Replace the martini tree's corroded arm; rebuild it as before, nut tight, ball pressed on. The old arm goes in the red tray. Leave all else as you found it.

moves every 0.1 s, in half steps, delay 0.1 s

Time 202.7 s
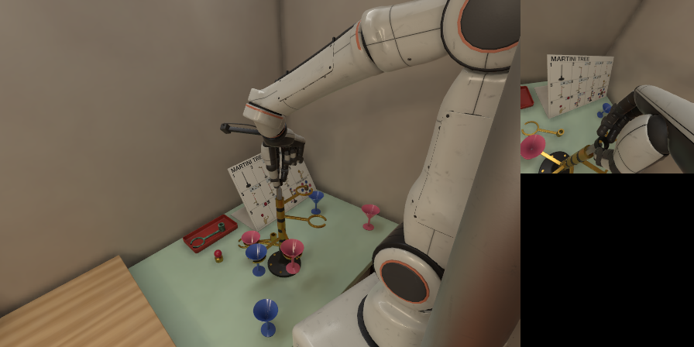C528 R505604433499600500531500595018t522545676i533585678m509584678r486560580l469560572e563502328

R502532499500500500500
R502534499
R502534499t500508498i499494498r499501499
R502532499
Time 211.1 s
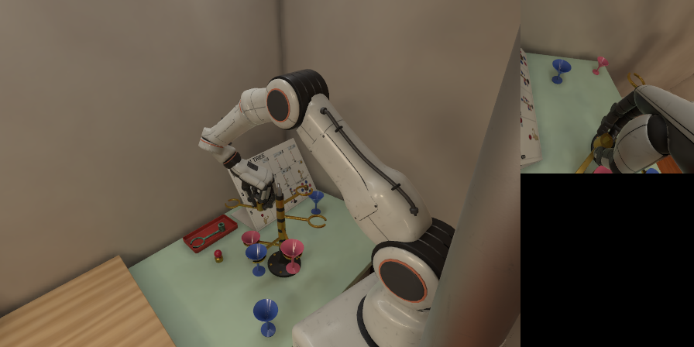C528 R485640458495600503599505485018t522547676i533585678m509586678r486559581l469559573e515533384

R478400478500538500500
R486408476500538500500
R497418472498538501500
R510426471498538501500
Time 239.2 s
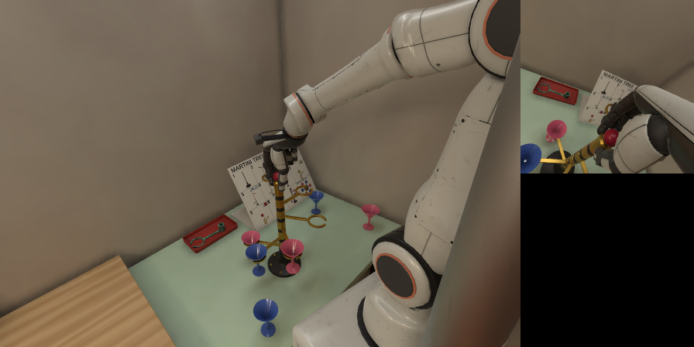C528 R504607432499600499468500595022t522545676i534588678m509590678r486561580l469559572e566503319

R504498498501534497500
R504498498499538498500
R503498496499550498500
R501498497501560497500
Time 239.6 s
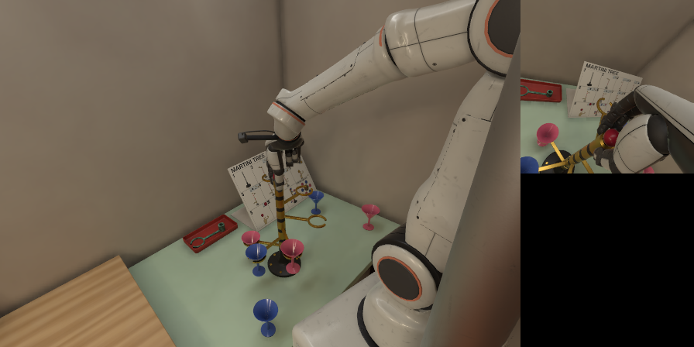C528 R504607432499600500495500600022t522545676i534588678m509589678r486561580l469559572e566503321

R502498499501570497500
R502498499499584498500t500517495
R502498499499596498500
R502498499499600498500
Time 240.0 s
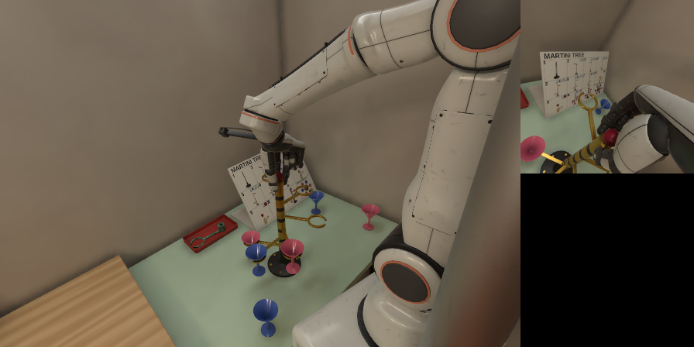C528 R504607432499600501547500588022t523545676i534588679m509589678r486561580l469559572e560502331

R502498499497600499500
R503498501496600500500
R504498500496600500500
R504498498497600499500
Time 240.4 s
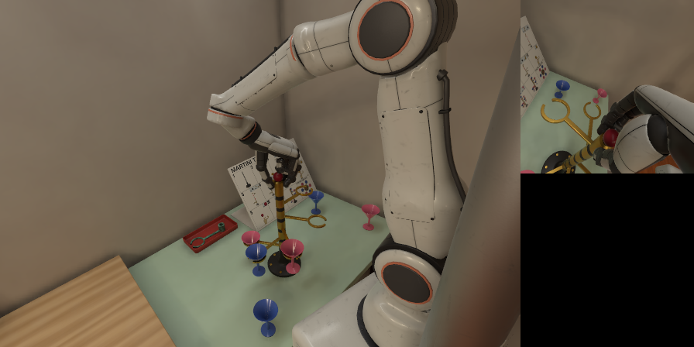C528 R504607433499600502595501531022t522545677i534587678m509589678r486561580l469559572e543505348

R504498498497600499500
R504500498498602501500
R504500498496590502500
R504498498496552502500
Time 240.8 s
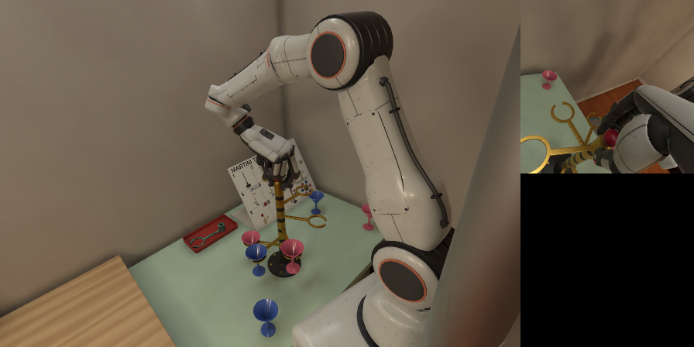C528 R504607433500600502589501455022t522545677i534587678m509589678r486561580l469559572e533512364

R503498496498516501500
hold
Rt500516495i499491497m499492497
Rt500512497i499493498m499494498
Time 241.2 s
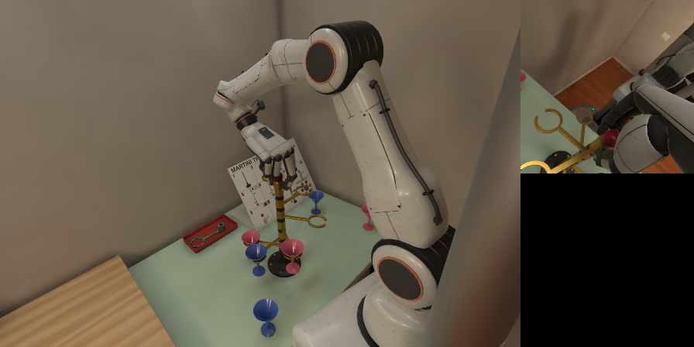C528 R504607433500600501577500436022t522544677i534587678m509589678r486561580l469559572e532514369

Rt500504499i500498499m500498499
Rt500499500i499501500m501501500
Rt500499500i499502500m501502500
Rt500499500i499502500m500502500
Rt500498500i500502500m500503500
Rt500494500i500508500m500506500r500499502l500499502
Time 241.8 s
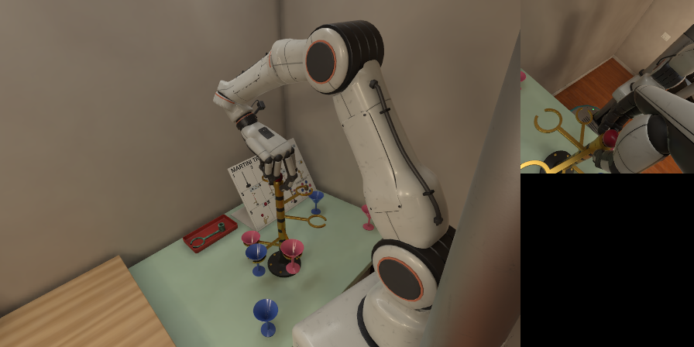C528 R504607433500600501577500436027t522542677i534589678m510590678r486561580l469559572e532514369

Rt499491500i500510500m500507500r500496505l500499504
Rt499494500i500507500r500497509l500498504
Rt500498500r500500506l501498508
Rr500499504l501499505
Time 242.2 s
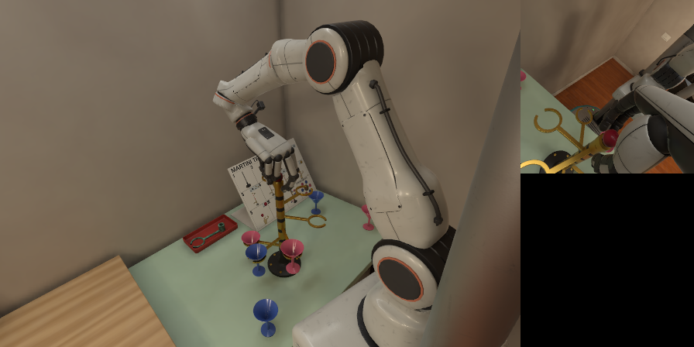C528 R504607432500600500577500436043t521534677i534599678m510598678r486558585l469558576e532514369

Rr500500503l501500504
R502498499500492500500l501500502
R502498499500454500500r500500503l500500502
R503498496500416500500r500500503l500500502
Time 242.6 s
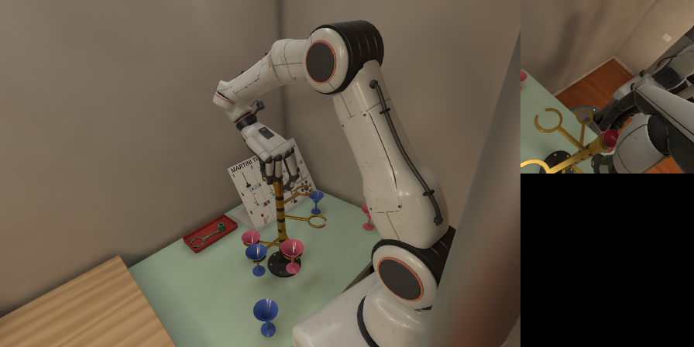C528 R504607433500600500578500438043t521534677i534599678m510598678r486558590l470556582e532514369

R502496495500402500500l500500502
R501496497500398500500r500499502
R501498497502396499500l501499501
R503496496502398499500
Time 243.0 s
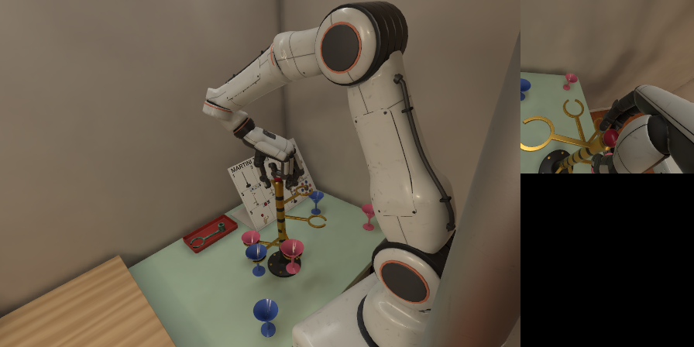C528 R504607432500600499600501502043t521534677i534599678m510598678r486558593l469556584e537508355

R503496496503398501500
R504496498503398501500
R503496496501400502500
R503496496501402502500
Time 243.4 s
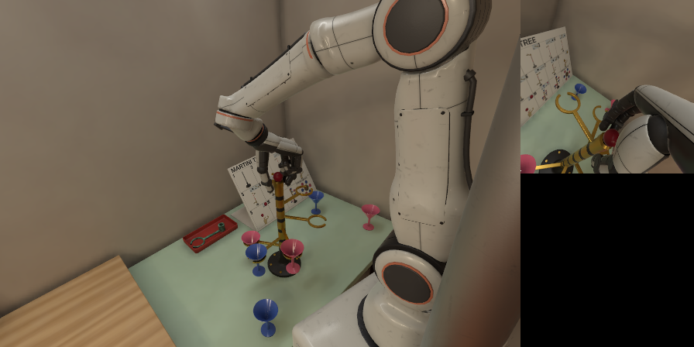C528 R504607432500600500570500571043t522534677i534599678m510598678r486557594l470555585e552502339

R505496497503414501500
R505498497504426503500
R504498498502434504500
R502496499502448504500
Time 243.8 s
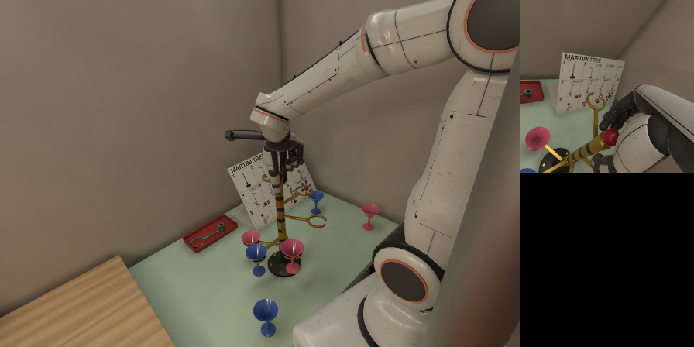C528 R505607432501600499511501599043t521534677i534599678m510598678r486557594l470555585e565502325

R503496501504462503500
R503498501503466501500
R504498500501466502500
R503498501499468503500
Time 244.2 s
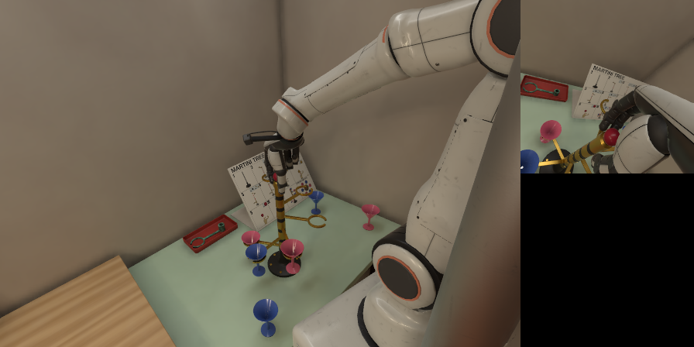C528 R505607432501600500477500597043t522534677i534599678m510598678r486557594l470555585e566503320

R503498501501468502500
R503498501501468502500
R503498501501468502500
R503498501499468503500
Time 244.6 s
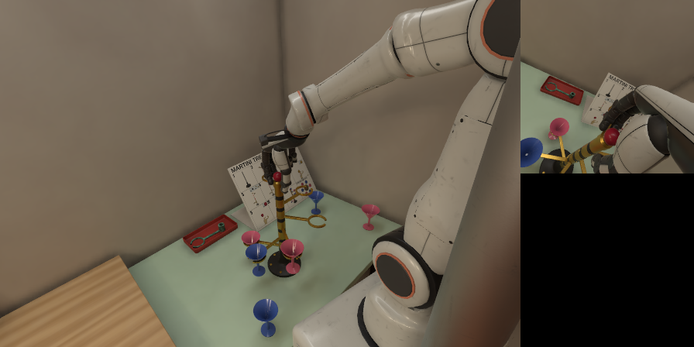C528 R505607432501600500453500588043t522534677i534599678m510598678r486557594l470555585e565503319

R503500501498468501500
R503500501498466501500
R501500502499466503500
R501498502499460503500
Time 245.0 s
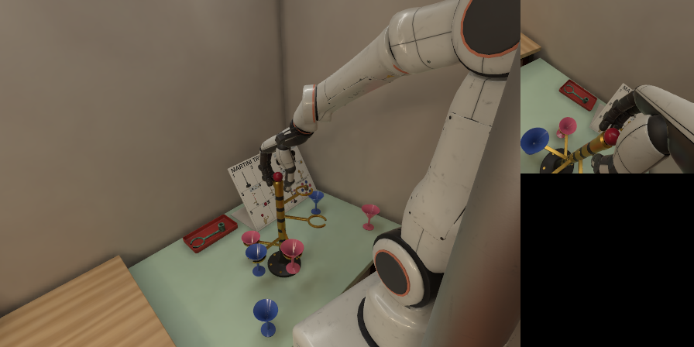C528 R505607432501600500432500574043t522534677i534599678m510598678r486557594l470555585e563503322

R503498501500452500500
R501498502500448500500
R500500500498446501500
R503502501496434502500
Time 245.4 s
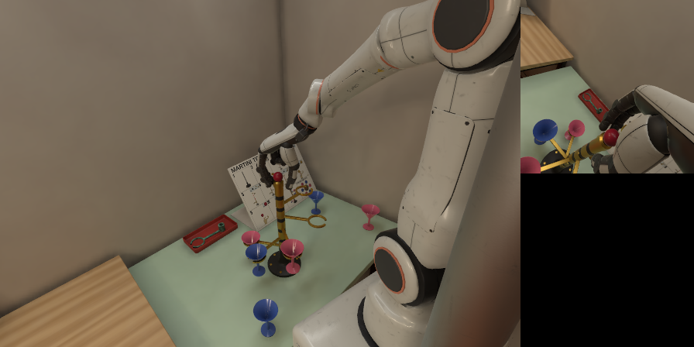C528 R504606432500600501411500546043t522534677i534599678m510598678r486557594l470555585e560502329

R503502501496422502500
R503502501497410499500
R501500502497404499500
R501500502495400498500
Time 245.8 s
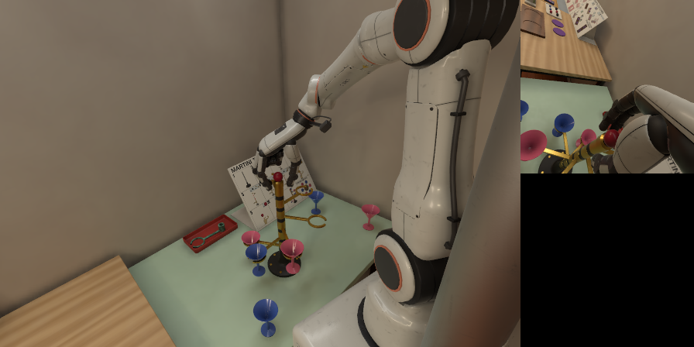C528 R504606432499600502400499490043t522534677i534599678m510598678r486557594l470555585e556503346

R503502501495402498500
R501502502496430497500
R500502500496470497500
hold
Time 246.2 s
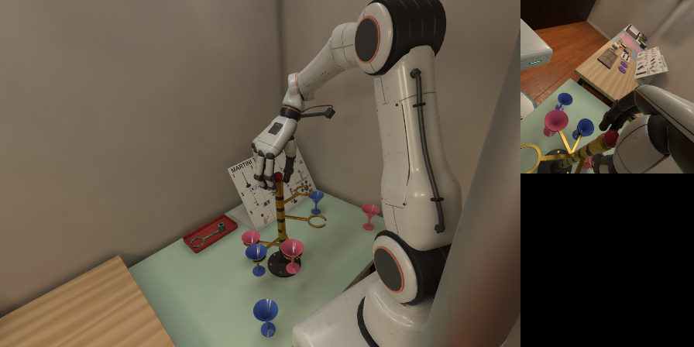C528 R504606433498600502428500430043t522534677i534599678m510598678r486557594l470555585e550508364

hold
Rt500502500i500498500m499499500
R502498499499500498500t500508500i500492500m499493500
Rt500513500i500487500m500488500
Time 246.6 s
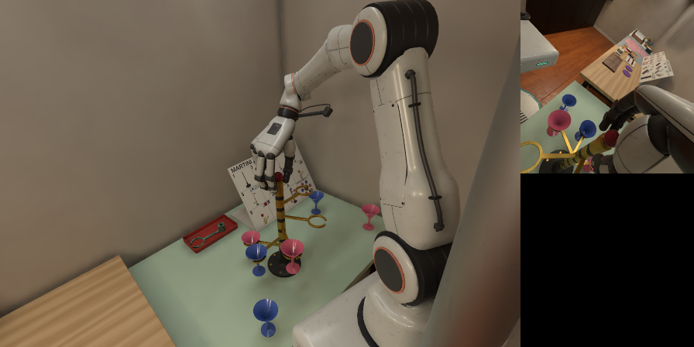C528 R504607433499600500430500429042t522535677i534598678m509598678r486557594l470555585e550509366

Rt500512500i500487500m500488500
Rt500502499i500498499m500499499
Rt500506497i499498498m500499498r500501498l500500499
R504500498t501514495i498495497m500496496r500500496l501500496
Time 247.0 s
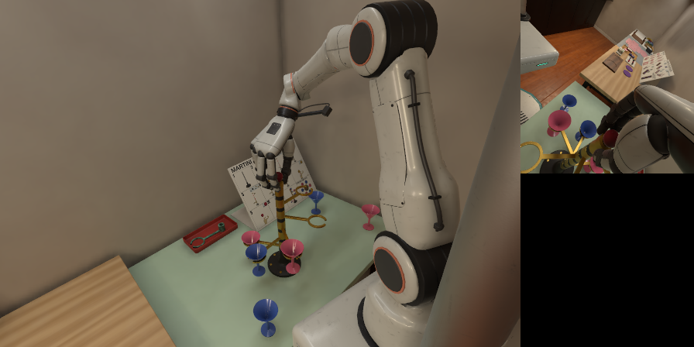C528 R504606433500600500430500429025t521543678i534588679m509589679r486557594l470555585e550509366

Rt502518495i498492498m500492497r500500496
R501498497500502500500r500500496l501501496
R501498497500530500500i499491497m499492497r500500496l501501496
R503498496500572500500m499492497r500500496
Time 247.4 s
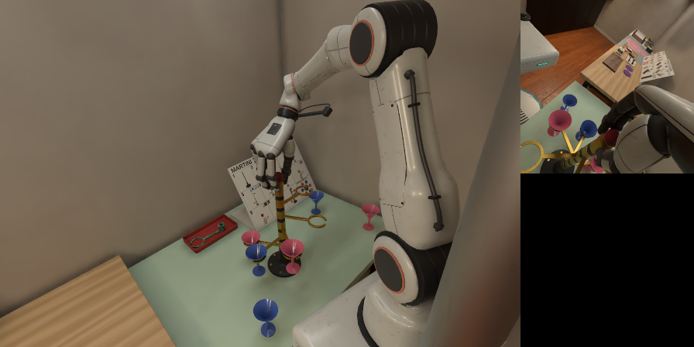C528 R504607433500600500430500429023t521545676i533588678m509590677r486557589l470556581e550509366

R503496496501596502500r499501496l500501497
R503496496503600501500i499492498r499501496l500501497
R503496496503598501500
R503496496504592500500r500501496l500501497
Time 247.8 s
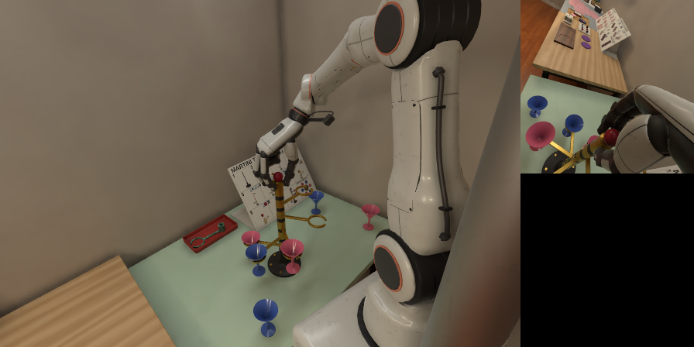C528 R504607433501600498401500484023t522545676i534588677m508589677r486557584l470557576e555504351

R503496496505582502500
R503496496505566502500
R501496497504558500500r499502499l500501498
R501498497504552498500
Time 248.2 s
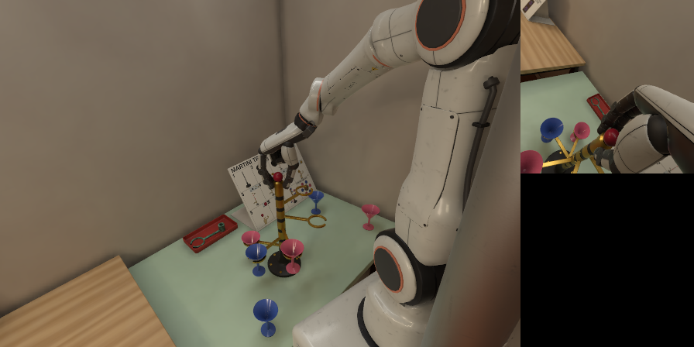C528 R504607432499600498410500543023t522546676i534589678m508590677r486558581l469558573e559502332

R501498497504548498500
R502498499502542499500i498491497r500502499
R504498498502536499500
R502498499504532498500
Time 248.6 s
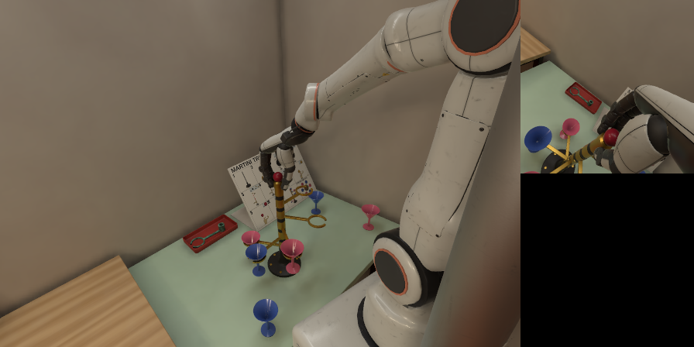C528 R504607432499600498431501573022t522546676i534589678m508590677r485560580l469559572e562502323

R502498499504532498500
R502496499502532499500
R502498499500534500500
R502498499500534500500
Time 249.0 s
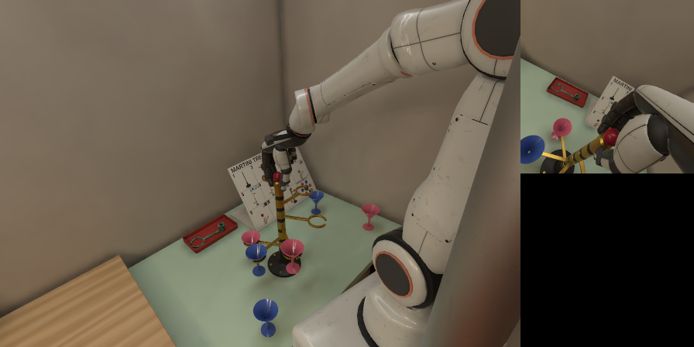C528 R504607432500600499452500588022t522546676i534589678m508590677r486561579l469559572e565503319

R501496497502534499500
R501498497501534497500t500515495
R502498499499534498500
R502498499500534500500
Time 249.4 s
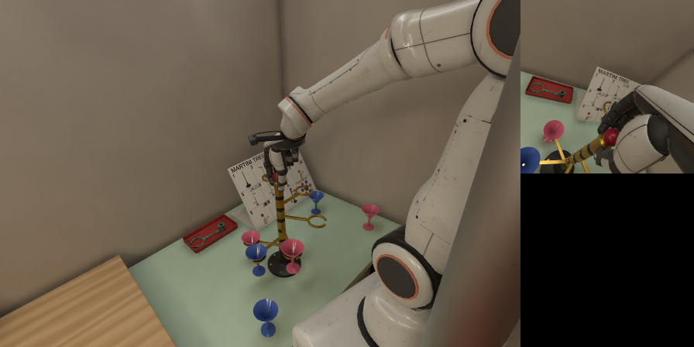C528 R504607432500600500476500597022t522546676i534589678m508590677r486561579l469559572e566503319

R502498499500540500500
R502498499499554498500
R502498499499564498500
R502498499499574498500
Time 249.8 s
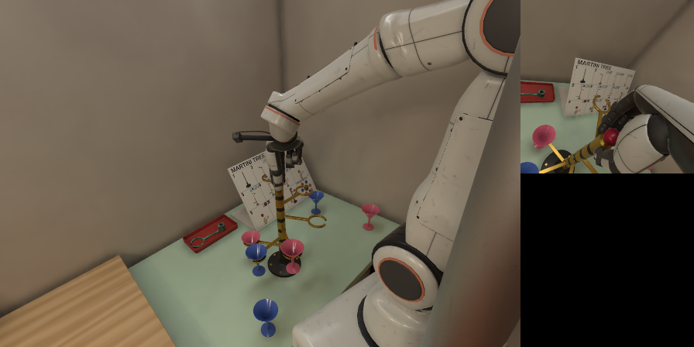C528 R504607432499600500509500600022t522546676i534589678m508590677r486561579l469559572e565503324

R503498501499588498500
R503498501499598498500
R503498501499600498500
R502498499497602499500t499516496
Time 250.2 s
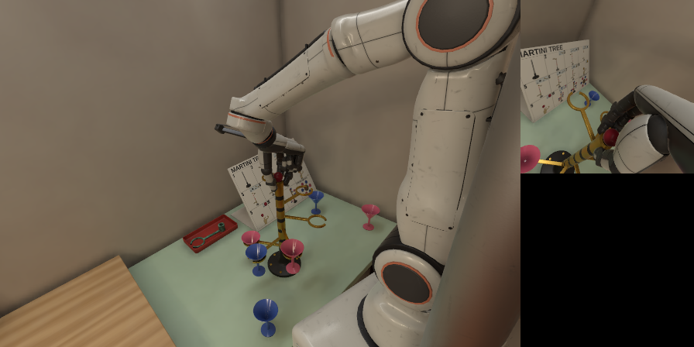C528 R504607432499600501567500574023t522545676i534588678m508589677r486561579l469559572e554502337

R503498501497602499500
R504498500496600500500
R504498498496602500500
R504498498496602502500
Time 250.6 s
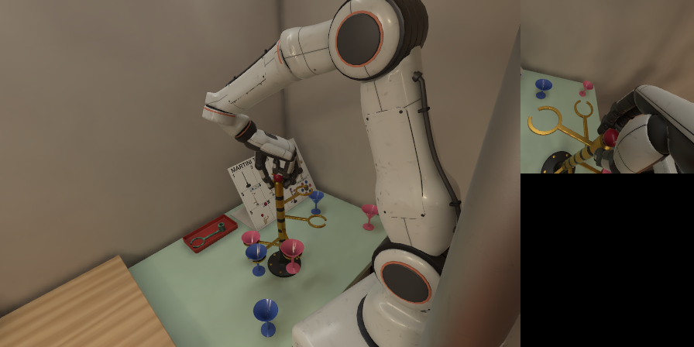C528 R504607433500600502600500507023t521545676i534588678m508589677r486561579l469559572e538507354

R504498498498600501500
R505498497498582501500
R504498498496542502500
hold
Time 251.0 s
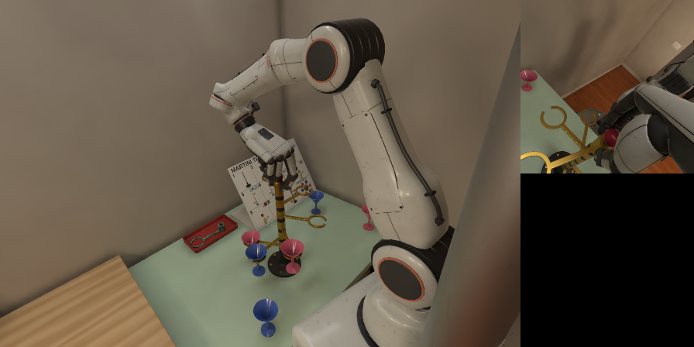C528 R504607433501600501580500439023t521545676i534588677m508589677r486561579l469559572e532514368

R503498496499500503500
hold
hold
Rt500510498i499496499m500496499
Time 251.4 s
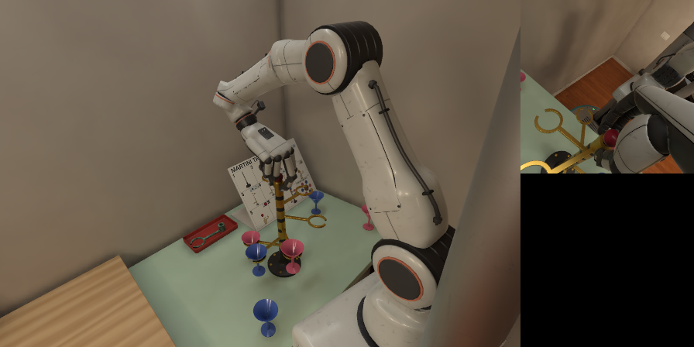C528 R504607433501600501576500435024t521544677i534588678m508589677r486561579l469559572e532514369

Rt500501500i500499500m500499500
Rt500499500i500501500m500501500
Rt500499500i500502500m500502500
Rt500499500i500502500m500503500
Rt500498500i500503500m500503500
Rt500492499i500507500m500507500r500499502l500499502
Ri500507500r500497509l501497507
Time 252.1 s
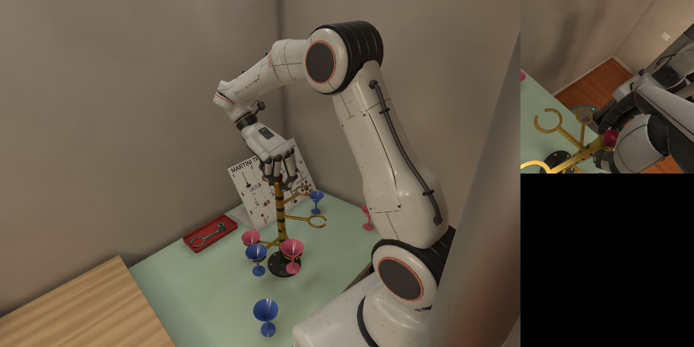C528 R504607433500600500576500436029t521541677i534590678m508592678r486561579l469559572e532514369

Rt500495500r500499507l501498505
Rm501501500r500499504l501498508
R503498496500480500500i500501500r500497505
R503498496500440500500r500497505l501499506
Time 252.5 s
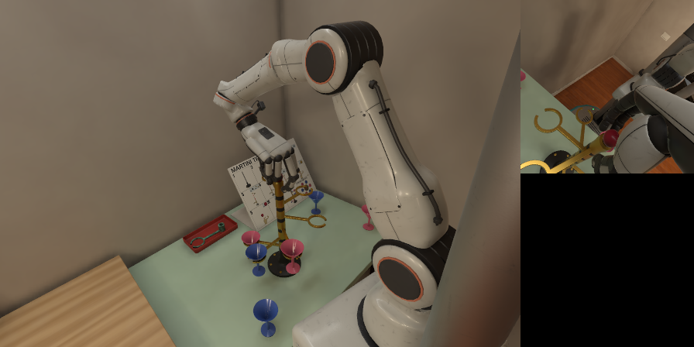C528 R504607433500600500577500436042t521534677i534597678m508598677r486559587l469556578e532514369

R500498496500410500500l501500503
R500496496500398500500t501500500r500500503l501500502
R501496497500398500500r500501502
R502496499502396499500r500501502
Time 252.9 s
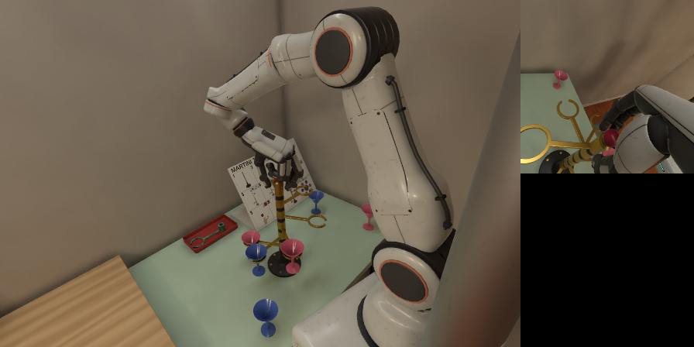C528 R504607432500600500599500488042t521534677i534598678m509598677r486556592l470556584e535509358

R504496498502398499500
R503496496500396500500
R503496496501398502500
R503496496504400503500
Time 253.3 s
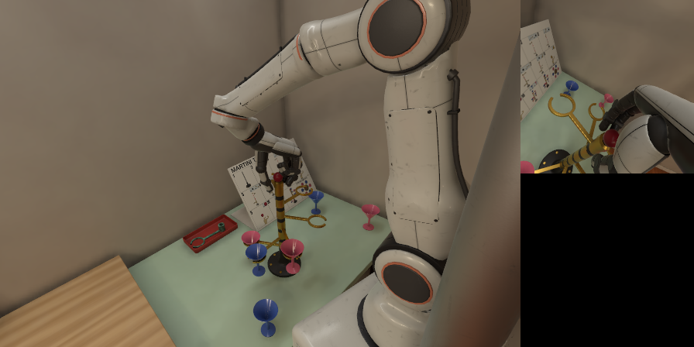C528 R504607432501600499579500562042t521534677i534598678m509598677r486557594l470556584e549503342

R503498496504404503500
R503496496503418501500
R503496496501428502500
R504498498502438504500
